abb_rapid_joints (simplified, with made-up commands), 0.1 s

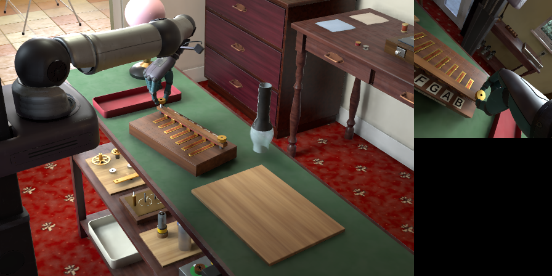R joints -13 95 72 36 -57 106 -141, 516 291 95, 0 -3 -100, -98 -17 1, 10, tips 15 29 124, 16 64 125, 7 45 63, -10 43 56, -22 42 51. Torso joints 810. Base. Camera -311 -1161 940, 49 71 -51, 83 -56 2
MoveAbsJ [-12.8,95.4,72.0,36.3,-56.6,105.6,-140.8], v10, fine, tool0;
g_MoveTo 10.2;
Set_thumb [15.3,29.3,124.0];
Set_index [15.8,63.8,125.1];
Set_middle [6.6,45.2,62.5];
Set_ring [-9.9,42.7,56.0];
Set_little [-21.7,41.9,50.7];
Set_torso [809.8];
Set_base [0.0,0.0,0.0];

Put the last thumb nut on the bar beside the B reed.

MoveAbsJ [-13.2,95.9,71.7,35.5,-56.7,105.4,-141.3], v40, fine, tool0;
g_MoveTo 0.0;
Set_thumb [15.5,39.4,121.7];
Set_index [16.4,54.2,122.6];
Set_ring [-10.0,43.0,55.9];
Set_little [-21.3,41.9,50.6];
Set_base [-0.1,0.1,0.0];
